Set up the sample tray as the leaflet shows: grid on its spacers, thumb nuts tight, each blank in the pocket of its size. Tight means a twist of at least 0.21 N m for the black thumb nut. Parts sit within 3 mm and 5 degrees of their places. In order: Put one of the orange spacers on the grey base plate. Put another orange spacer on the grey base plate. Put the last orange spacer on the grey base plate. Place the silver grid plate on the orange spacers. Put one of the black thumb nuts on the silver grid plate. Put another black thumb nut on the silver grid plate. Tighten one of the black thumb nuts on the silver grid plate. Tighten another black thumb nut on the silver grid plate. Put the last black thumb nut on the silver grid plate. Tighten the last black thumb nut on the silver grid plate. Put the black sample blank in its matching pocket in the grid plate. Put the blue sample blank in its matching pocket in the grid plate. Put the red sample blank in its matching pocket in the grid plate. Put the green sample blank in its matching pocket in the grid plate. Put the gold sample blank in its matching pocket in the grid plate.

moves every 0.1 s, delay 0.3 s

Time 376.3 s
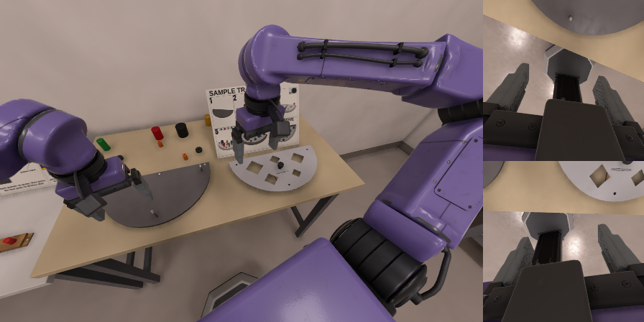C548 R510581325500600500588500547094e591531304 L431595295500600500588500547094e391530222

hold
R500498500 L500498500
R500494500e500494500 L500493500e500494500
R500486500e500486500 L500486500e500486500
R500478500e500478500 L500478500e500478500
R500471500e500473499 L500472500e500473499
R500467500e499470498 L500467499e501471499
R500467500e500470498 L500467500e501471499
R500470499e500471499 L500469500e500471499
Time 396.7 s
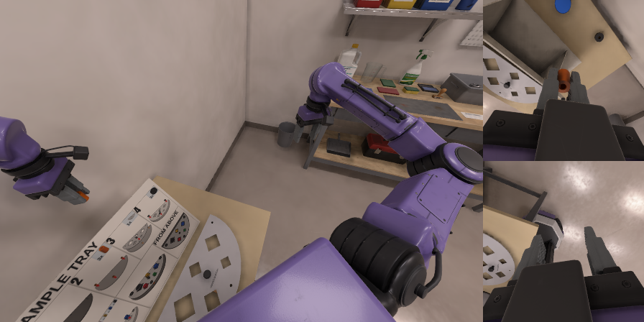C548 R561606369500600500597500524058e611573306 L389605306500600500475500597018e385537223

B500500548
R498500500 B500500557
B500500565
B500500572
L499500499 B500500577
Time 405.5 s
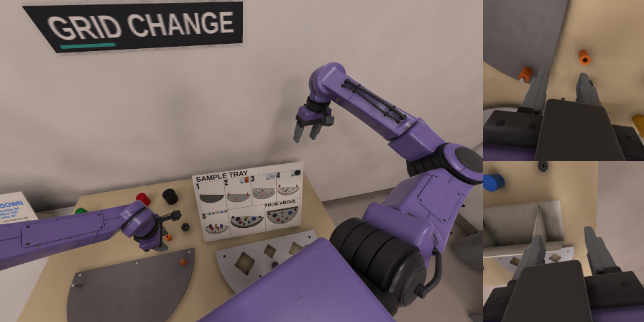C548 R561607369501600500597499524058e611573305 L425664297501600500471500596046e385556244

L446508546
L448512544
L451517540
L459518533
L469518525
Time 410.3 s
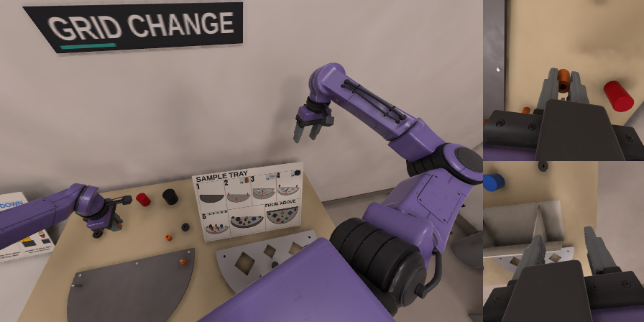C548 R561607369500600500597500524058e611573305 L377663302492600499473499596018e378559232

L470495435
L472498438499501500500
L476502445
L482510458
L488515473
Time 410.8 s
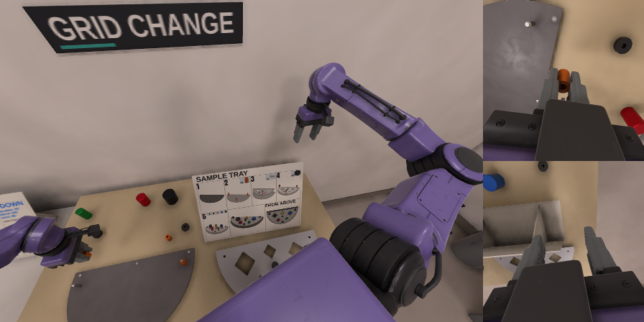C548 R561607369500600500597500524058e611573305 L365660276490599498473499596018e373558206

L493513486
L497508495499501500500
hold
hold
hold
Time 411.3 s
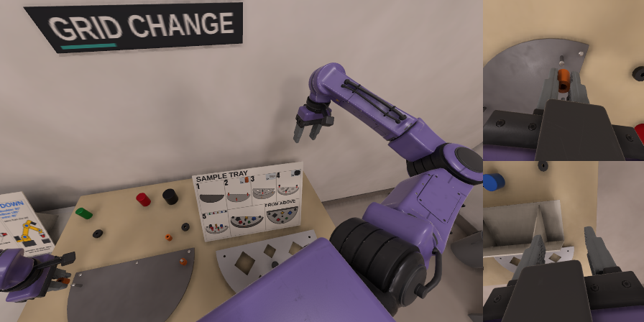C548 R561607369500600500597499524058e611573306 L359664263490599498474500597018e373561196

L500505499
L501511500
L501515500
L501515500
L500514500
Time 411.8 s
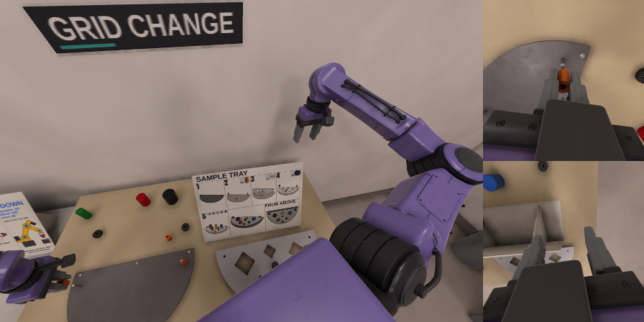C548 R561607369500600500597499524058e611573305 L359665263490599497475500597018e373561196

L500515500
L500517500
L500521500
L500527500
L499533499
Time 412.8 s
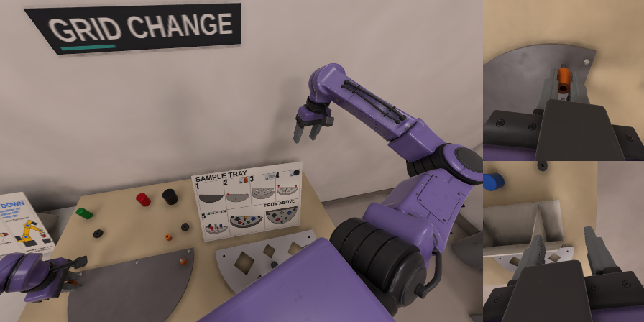C548 R560607369500600500597500524058e610573306 L358675264489599497475500597018e370564204

hold
R501500499 L497497502
L497497502501500501500
R498501501 L498496502502500498500
L498496502503500496500
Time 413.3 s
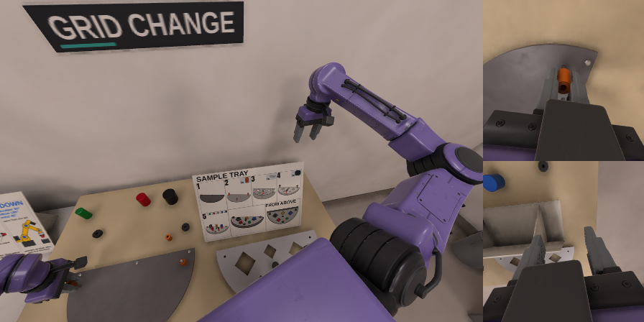C548 R561606369501600500597499524058e611573305 L359675263491599496475501597018e372564203

L498497502504500496500
L498500502
L498505502
L498510502
L498513502
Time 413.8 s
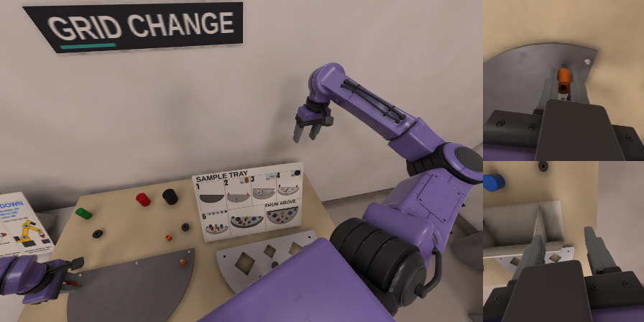C548 R560607369500600500597500524058e611573306 L359675263495600499475499597018e371566200

L498514502
L498515502
R499500501 L498515502
L498515502
L498512502500501501500
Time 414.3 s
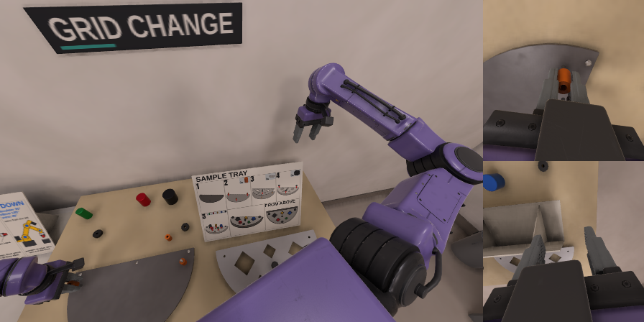C548 R560607369500600500597500524058e611573306 L358678263495600500474499597018e370567203

hold
hold
L499504503
hold
L499503503
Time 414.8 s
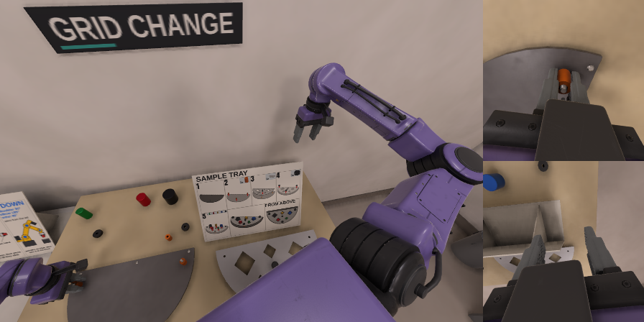C548 R561607369500600500597500524058e611573306 L359682263496600500475499597018e371568204

L498503502
L498502502
L497501502
hold
L497502502
L497503502
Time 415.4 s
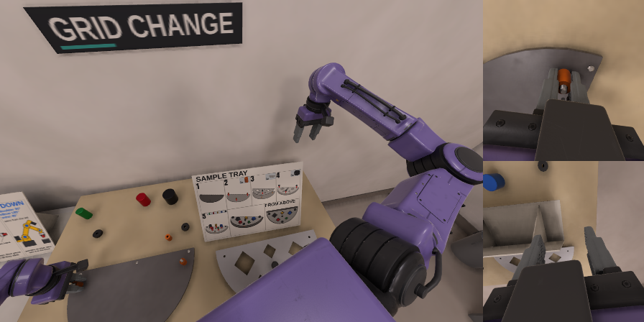C548 R561607369500600500597500524058e611573306 L359682263496600500475499597018e371568204

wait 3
L497502502500500501519
hold
hold
L499500500
L500495499
R500500499 L501486499
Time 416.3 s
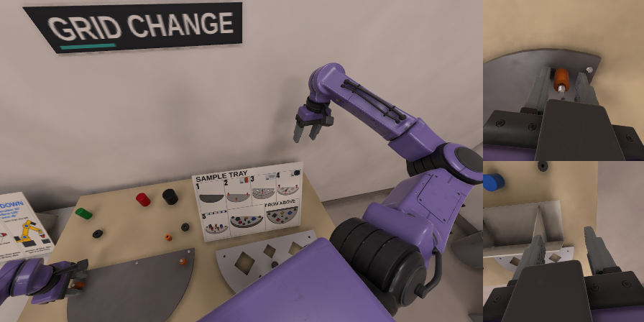C548 R561607369501600500597499524058e611573305 L358683263495600500475499597037e371568204

L501474500
L502461501
R500500500 L511456506
L526458514500501499500
L542469523
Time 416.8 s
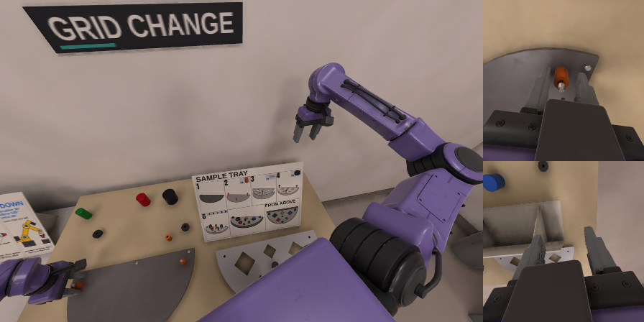C548 R560607369501600500597499524058e611573305 L358678263495600500475499597037e371566200

L552482531500502499500
L557493534500502498509
L558500535500502498500
L559502535500502498500
L560503535501502498500
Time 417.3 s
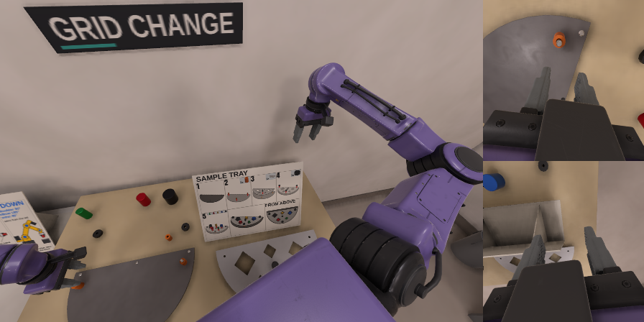C548 R560607369501600500597499524058e611573306 L371664271495600500476499597037e372560204

L560504535501503498500
L560505536
L559507536501502499500
L559510536501502499500
L556513534501502499500
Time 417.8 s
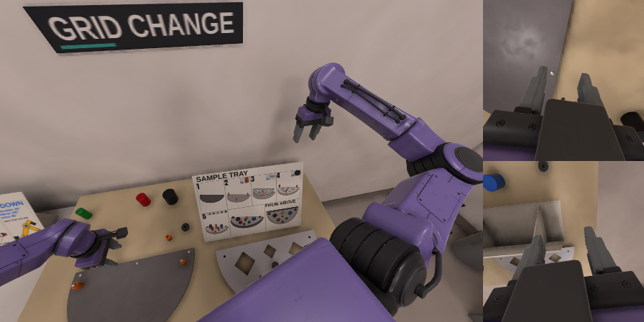C548 R560607369501600500597499524058e611573305 L392665283497600500479499598046e375558220

L551517531500502499500
L542518526500502499500
L532518519501502499500
L520514512501502499500
L510508506
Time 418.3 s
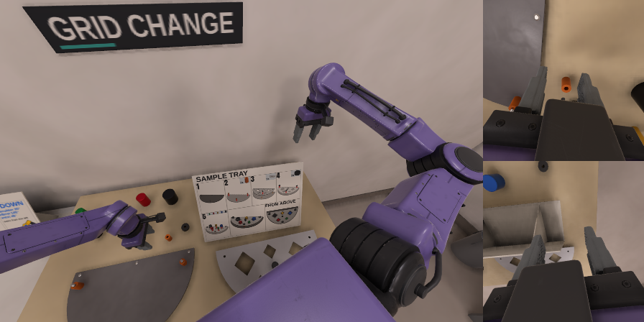C548 R560607369501600500597499524058e611573305 L417670298497600500482500598046e384562245

hold
hold
hold
hold
L501508500
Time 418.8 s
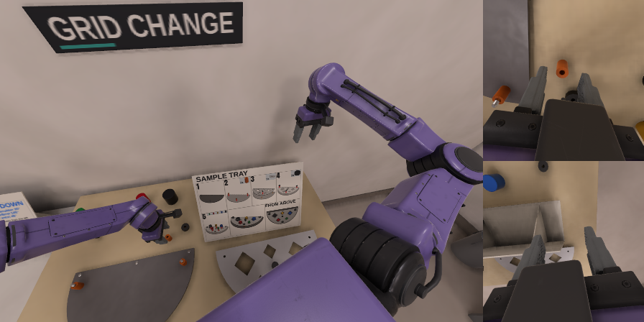C548 R560607369501600500597499524058e611573305 L424674302498600501484499599046e387565250

L502516500
L502523500
L502523500
L501519500
L500514500
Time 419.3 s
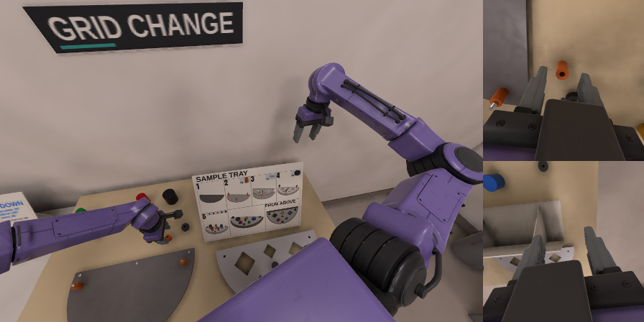C548 R560607369501600500597499524058e611573305 L424678302498600501484499599046e387567251

L500509500
hold
L500503500
L500501500
L500500500500500500460
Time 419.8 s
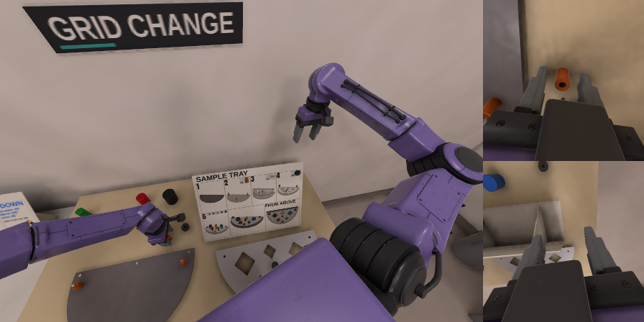C548 R560607369500600500597499524058e611573305 L424684302498600501484499599046e388571253

L500500500500500500460
L500500500500500500460
L500500500500500500482
L500498500
L500491500500497500500
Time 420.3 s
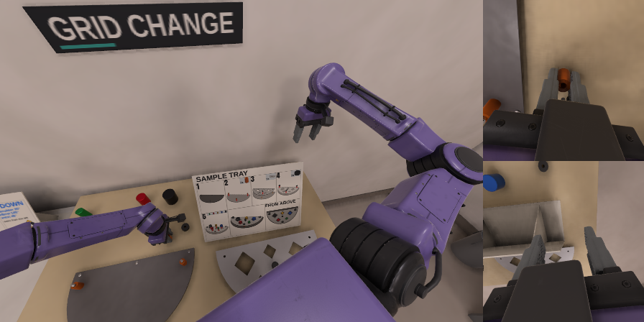C548 R560607369500600500597499524058e611573305 L424684302498600501484499599018e388571253

L500481500500494499500
L500468500500492499500
L500457499500492498500
L500451499
L501450499499497499500
L501457499499496500500
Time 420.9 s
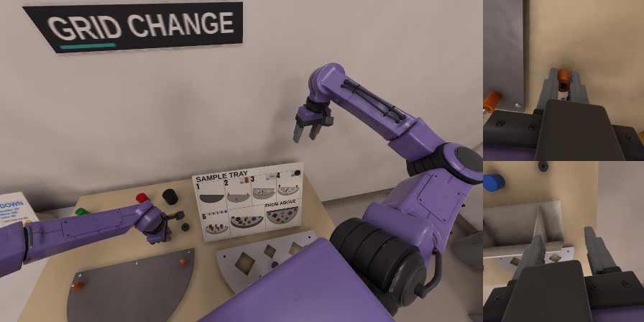C548 R560607369501600500597499524058e611573305 L424679302499600501479499598018e387568251

L500467500499495500500
L500480500499495500500
hold
hold
hold
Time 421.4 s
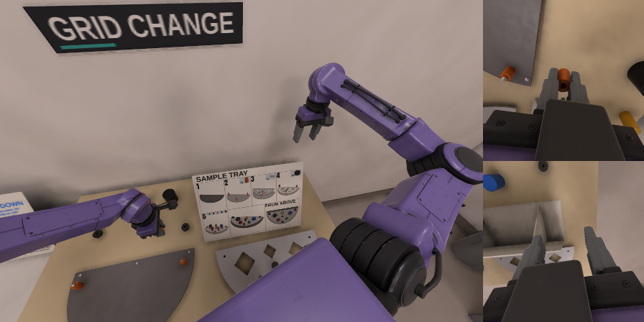C548 R560607369500600500597500524058e611573305 L424660302500600501472499596018e385557245

hold
R501500500 L500500500 B497500500
B489500497
B477500493
B464500488
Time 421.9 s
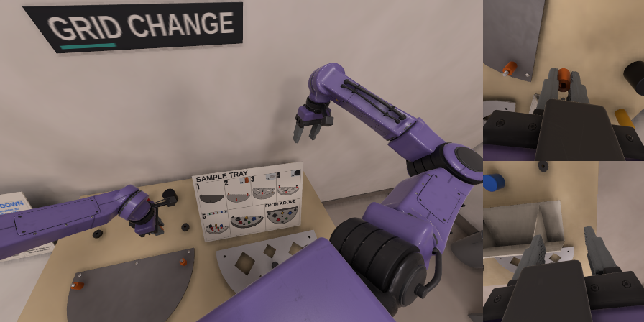C548 R561607369501600500597499524058e611573305 L425659302500600500470500595018e385557244

B453501485
B443501482
B436501480
B431501480
R500499498 L500500500 B430502477
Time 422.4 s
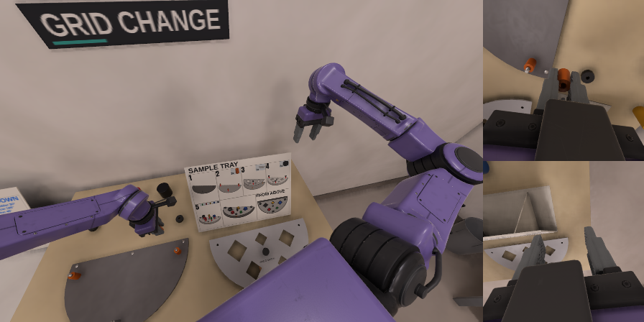C548 R561607369501600500597499524058e610573308 L425659302500600500470500595018e384557245

B430502478
B433501479
B438501483
R498500501 L498500500 B446501483
B455501486
